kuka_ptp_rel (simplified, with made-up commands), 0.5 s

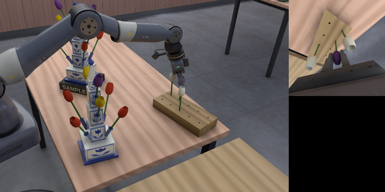R joints 20 70 30 -7 66 28, 724 -266 137, 20 -20 -96, 71 70 0, 24. Torso joints 527. Base. Camera -129 -887 759, 59 58 -56, 72 -70 3

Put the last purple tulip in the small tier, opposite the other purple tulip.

PTP_REL {A1 -0.13, A2 -7.36, A3 3.88, A4 -0.06, A5 3.42, A6 -0.58}
GRIP(21.6)
